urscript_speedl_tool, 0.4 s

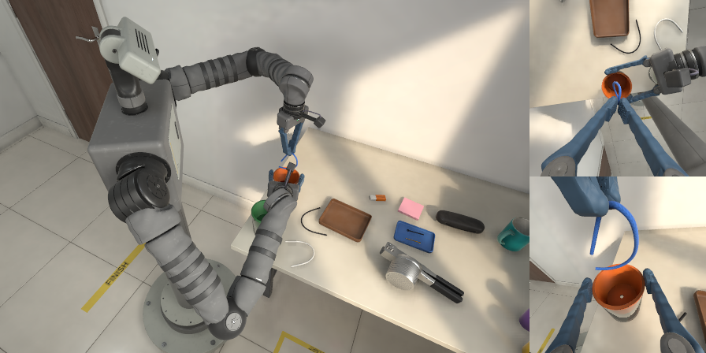R 95 834 808, 14 44 89, 99 1 -16, 98. L 97 705 810, 0 100 0, -70 0 -71, 2. Camera 944, 1 72 70, 100 -2 0

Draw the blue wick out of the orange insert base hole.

speedl(in_tool([0.000, 0.000, 0.000, 0.00, 0.00, 0.00]), a=5) # right
rq_move(73) # right
speedl(in_tool([0.000, 0.000, 0.000, 0.00, 0.00, 0.00]), a=5) # left
rq_move(254) # left
